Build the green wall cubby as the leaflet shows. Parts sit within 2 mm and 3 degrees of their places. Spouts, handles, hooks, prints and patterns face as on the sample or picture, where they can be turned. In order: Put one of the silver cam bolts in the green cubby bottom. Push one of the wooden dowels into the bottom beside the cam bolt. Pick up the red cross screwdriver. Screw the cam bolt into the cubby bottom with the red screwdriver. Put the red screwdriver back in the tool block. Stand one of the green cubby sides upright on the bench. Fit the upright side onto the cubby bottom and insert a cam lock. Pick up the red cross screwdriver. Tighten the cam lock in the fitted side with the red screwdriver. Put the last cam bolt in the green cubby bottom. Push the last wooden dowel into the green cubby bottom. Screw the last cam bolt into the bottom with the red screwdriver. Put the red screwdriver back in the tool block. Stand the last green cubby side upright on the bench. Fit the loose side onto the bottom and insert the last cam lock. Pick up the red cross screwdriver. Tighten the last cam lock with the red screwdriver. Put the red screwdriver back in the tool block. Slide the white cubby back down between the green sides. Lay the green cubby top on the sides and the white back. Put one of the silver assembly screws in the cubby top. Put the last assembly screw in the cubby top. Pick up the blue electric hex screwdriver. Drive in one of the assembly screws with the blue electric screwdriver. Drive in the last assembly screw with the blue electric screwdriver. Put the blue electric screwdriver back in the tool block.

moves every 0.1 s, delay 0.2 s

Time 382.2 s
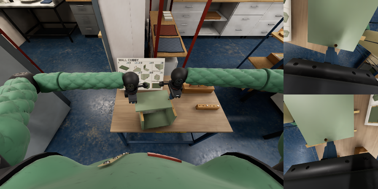C555 R552657349501600501489500599000e668576305 L487657341499600500512501401000e364602338 E500554

R502505489 L511505489
R497504495 L505504496
L503502499500500498500
R495499498
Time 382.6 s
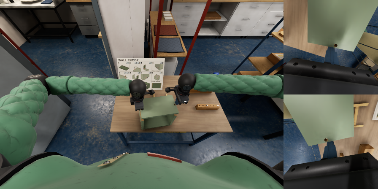C555 R557659343502600500487500599000e670576301 L493659334499600500514500401000e367605339 E500554

R495498498 L503498499
hold
hold
hold
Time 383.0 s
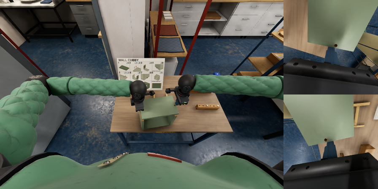C555 R557661342502600500487501599000e671576300 L493661333499600500514500401000e368606338 E500554

hold
R494499498500500502500 L502498500
R494501497500500503500 L502499500500500499500
R494504496500500504500 L502500499500501501500
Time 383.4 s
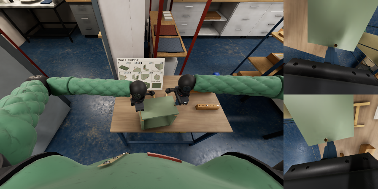C555 R557661343501600500487501599000e671576300 L493661334499600500514500401000e368606338 E500554

R494506495500500504500 L502501499
R494506496 L502502499500501500500
R494504497500500502500 L502502500
R494502498 L502501500
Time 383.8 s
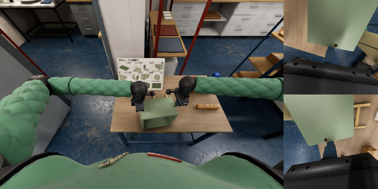C555 R557664342499600500488500599000e671578298 L492662333496600499513500401000e369606339 E500554

R494500499 L502500500
L503499500
R495498499 L503498501
R495498499
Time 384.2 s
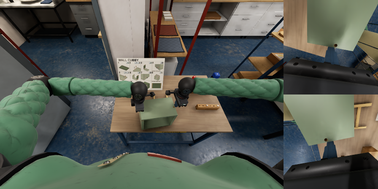C555 R557665342498600500488500599000e671578299 L492663334496600499513500401000e369607339 E500554

R495498499
L503498500
L503498500501500498500
L503499499
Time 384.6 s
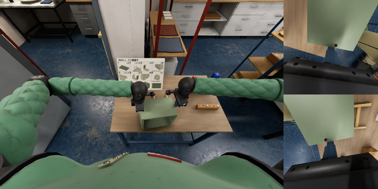C555 R557665342498600500488500599000e671578299 L492663334496600499513500401000e369607339 E500554

R495498497500500501500 L503500498
R495498497500500500500 L503500498500500497500
L503501499
R494497498500500500500 L502501499501500496500
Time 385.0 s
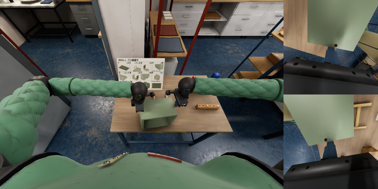C555 R557666342499600500488500599000e671578299 L493664334496600500513500401000e369607339 E500554

L503501499
R495498498 L503500499
R495499498500499501500 L503500499
hold
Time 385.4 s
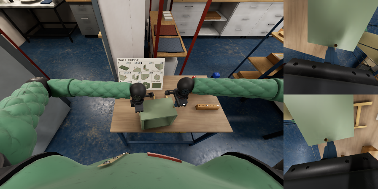C555 R557666342501600500488500599000e671579300 L493665334499600500513500401000e368608337 E500554

R495498498500500501500
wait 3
R496498498 L502498499
R498498499 L500498499
R501498499 L497499498
R504499499 L495502497e494497498
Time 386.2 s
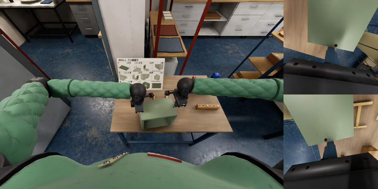C555 R557666342501600500488500599000e670579300 L492666334499600500513500401000e367608337 E500554

R506503499 L495509497
R504507500 L498514499
R501511499 L502511500
R498511499 L505504501
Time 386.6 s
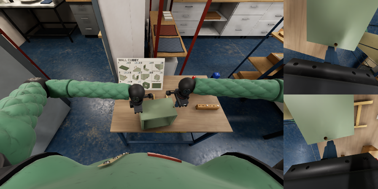C555 R559666342500600500488500599000e672578298 L491668334500600500513500401000e366608336 E500554

R495507499 L505501500
R493502499 L504499499
R493499498 L503499499
R495498498
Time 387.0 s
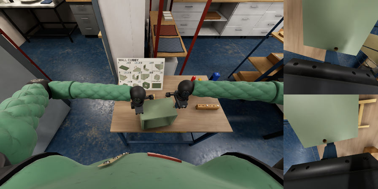C555 R558671342500600500488500599000e670581299 L493671334500600500513500401000e368610336 E500554

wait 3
R497498498 L501499499
R499498498 L499499499
R503498499e500496501 L495498498
R507496500 L491496497
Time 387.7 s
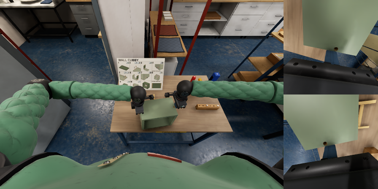C555 R557671342500600500488500599000e670581299 L493671334500600500513500401000e367610336 E500554

R508482500 L489483497
R507469499 L490470498
R506466499 L493466498
R505471500 L494472497
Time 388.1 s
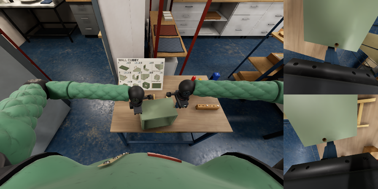C555 R560668342500600500488500599000e672578297 L490669333500600500513500401000e364608335 E500554

R502482500 L496481498
R500490500 L497490500
hold
R499498499
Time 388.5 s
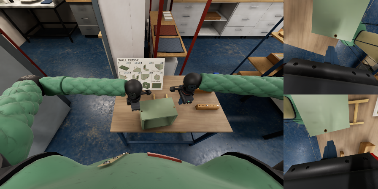C555 R562657343500600500488500599000e675573294 L488657333500600500513500401000e362603337 E500554

L499499498
hold
hold
hold
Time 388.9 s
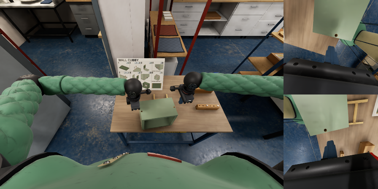C555 R562656343500600500488500599000e675573294 L488656333500600500513500401000e362603336 E500554

R498499499 L498499499
R497499499 L497500499
hold
hold
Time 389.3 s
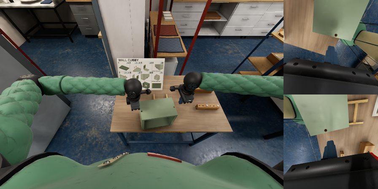C555 R562656343500600500488500599000e675573294 L488656333500600500513500401000e362603336 E500554

hold
B500499500
B500496500
B500491500
B500486500
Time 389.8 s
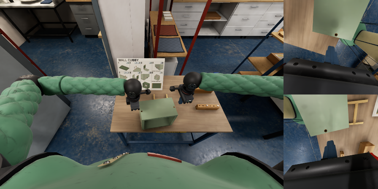C555 R562656343500600500488500599000e675573294 L488657333500600500513500401000e362603336 E500554

B500480500
B500476500
B500471500
B500467500
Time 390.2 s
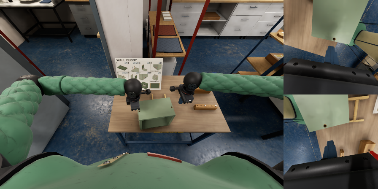C555 R563656343500600500488500599000e677573294 L488657333500600500513500401000e364603336 E500554

B500462500
B500459500
B500456500
B500453500
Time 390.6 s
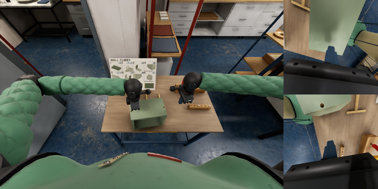C555 R562656343500600500488500599000e678573294 L488657333500600500513500401000e365603336 E500554

B500450499
B500446499
B501446500
B501443500
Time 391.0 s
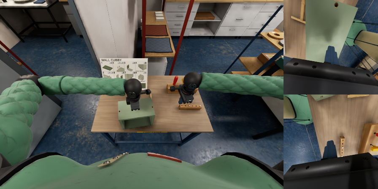C555 R562656343500600500488500599000e676573294 L488657333500600500513500401000e363603336 E500554

B500444500
B500444500
B500444500
B500444500
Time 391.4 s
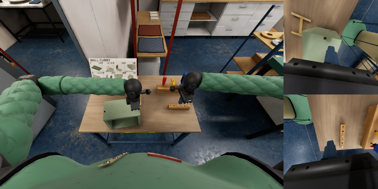C555 R562657343500600500488500599000e677573294 L487657333500600500513500401000e364603336 E500554

B500445500
B500446499
B500449500
B500451500
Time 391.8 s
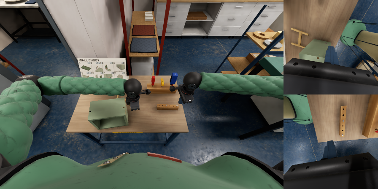C555 R562656343500600500488500599000e677573294 L487657333500600500513500401000e364603336 E500554

B500454500
B500457500
B500461500
B500464500
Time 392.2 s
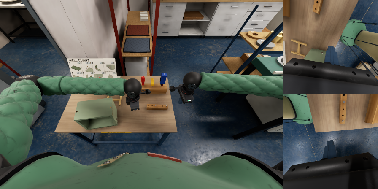C555 R561656343500600500488500599000e676573295 L487657333500600500513500401000e363602336 E500554

B500470500
B500473500
B500478500
B500483500
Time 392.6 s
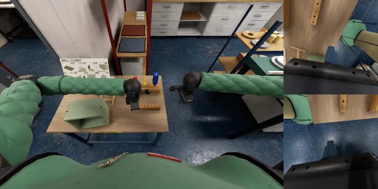C555 R561656343500600500488500599000e675573295 L487657333500600500513500401000e362602336 E500554

B500488500
B500494500
hold
hold
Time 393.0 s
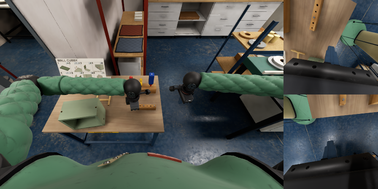C555 R561656343500600500488500599000e674573295 L487657333500600500513500401000e360602336 E500554

hold
hold
hold
hold
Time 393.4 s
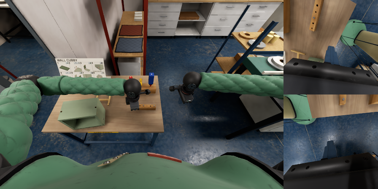C555 R562656343500600500488500599000e675573295 L487657333500600500513500401000e362603336 E500554

hold
hold
hold
L501504504500501500500
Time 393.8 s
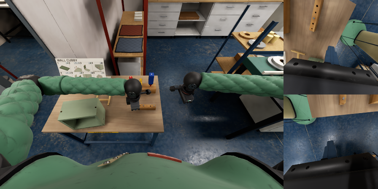C555 R562657343500600500488500599000e674573295 L487657333500600500513500401000e361603336 E500554

L504512510500502500510
R500499499 L509524519500503500509
L512533528500504500508
L515541535500506500500
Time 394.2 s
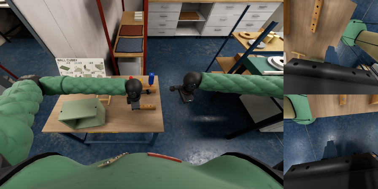C555 R562656343500600500488500599000e675573295 L489659336500600500512500401006e363603337 E500554

L516544538501506499510
L515543537501506499500
L513540534501506500503e524510509
L512532528501505500500e522507509
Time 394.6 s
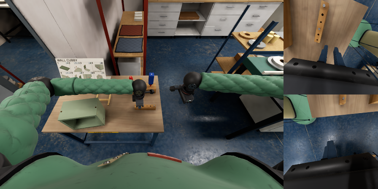C555 R562657343500600500488500599000e674573294 L495676350500600500504500400020e370609338 E500554

L509524522501503500500
L505513512
L501506505500501499500
L500501501
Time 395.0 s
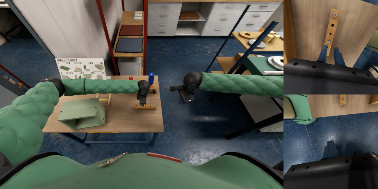C555 R562657342500600500488500599000e674573294 L501692363500600500497500400023e379613341 E500554

hold
L500498499501500500500
hold
hold
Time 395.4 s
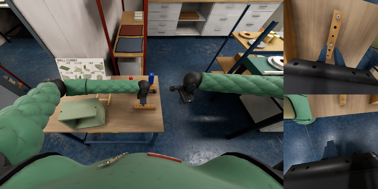C555 R562656342500600500488500599000e674573294 L501693364500600500496500400023e379613341 E500554

L499499499
hold
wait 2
L499501499
L499503499
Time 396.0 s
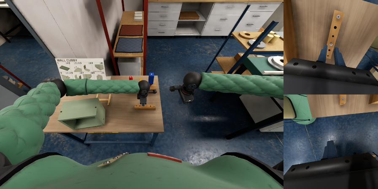C555 R562656342500600500488500599000e674573294 L501693364500600500496500400023e379613341 E500554

L500508499
L500512499
L499514499
L499514499
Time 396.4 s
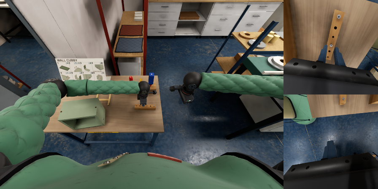C555 R562656342500600500488500599000e674573294 L502697364500600500496500400023e380615340 E500554

L499510499
L499505499500500500500
hold
hold
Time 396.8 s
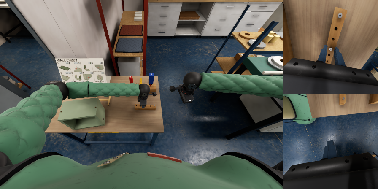C555 R562656342500600500488500599000e674573294 L502702364500600500496500400023e381617339 E500554

L499499499500500500477
hold
hold
L499498499
hold
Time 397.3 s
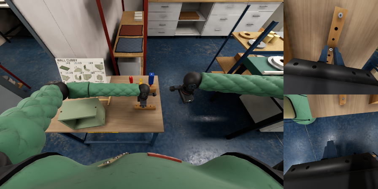C555 R562656342500600500488500599000e674573294 L501702364500600500496500400009e381617339 E500554

hold
hold
L499494499
L499489499
L499480499
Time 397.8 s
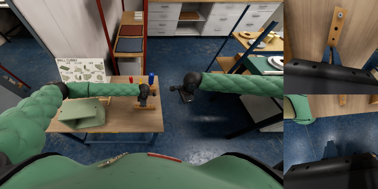C555 R562656342500600500488500599000e674573294 L501701364500600500496500400008e381617339 E500554

L499470499e499487508
L498460499e497482510
L497452498e495479509
L494444497e492477508
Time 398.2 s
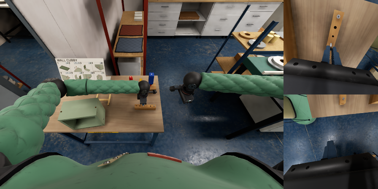C555 R562656342500600500488500599000e674573294 L501689364500600500496500400008e379611342 E500554

L491437497e489473508
L489438497e489472508
L489436497e489470508
L485443496
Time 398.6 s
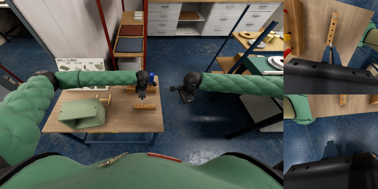C555 R562657342500600500488500599000e674573294 L498664363500600500496500400008e373600345 E500554

L479450495
L469461492
L460472489
L450483487
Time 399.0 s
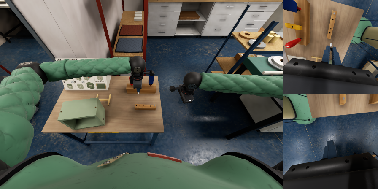C555 R562656342500600500488500599000e674573294 L491644362500600500496500400008e367591345 E500554

L444493486
L438497485e449486458
L438499484e450484454
L438499484e452484450
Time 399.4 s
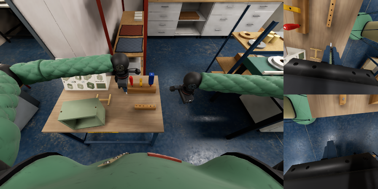C555 R562656342500600500488500599000e675573294 L466638356500600500496500400008e343583329 E500554

L439500484e456483448
L438500485
L439499485
L437499485
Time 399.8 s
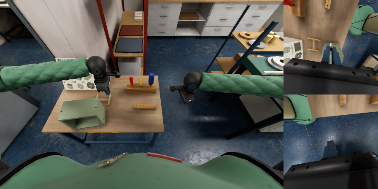C555 R562656343500600500488500599000e675573294 L440639351500600500496500400008e322575305 E500554

L439499485
L439499485
L439499485
L440498485
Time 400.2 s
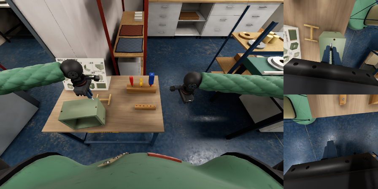C555 R563656343500600500488500599000e676573295 L416639346500600500496500400008e311567284 E500554

L441499485
L441501485
L443503485
L448510487
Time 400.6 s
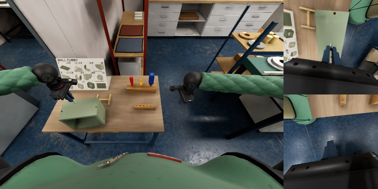C555 R563656343500600500488500599000e676573295 L386639340500600500496500400008e301554251 E500554

L457517489
L469522492
L482522495
L491516497
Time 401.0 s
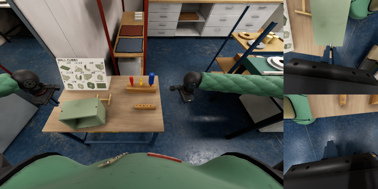C555 R563656344500600500488500599000e676573296 L367646336501600500496500400008e301547238 E500554

L497507498
L500501498
hold
hold
